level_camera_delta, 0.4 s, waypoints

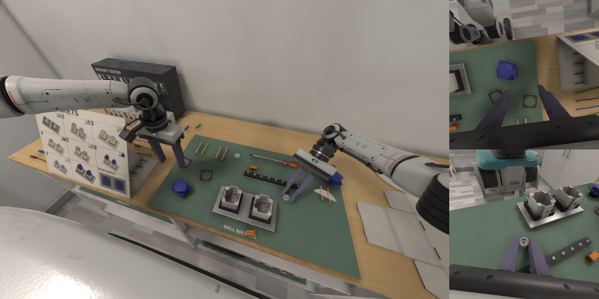R 232 515 247, -52 71 -48, -67 0 74, 22. L -191 430 336, 0 100 0, -95 0 30, 68. Base. Camera 545, 0 74 68, 100 0 0

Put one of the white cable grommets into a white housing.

R499494496506500493496 L500500500 B500500500
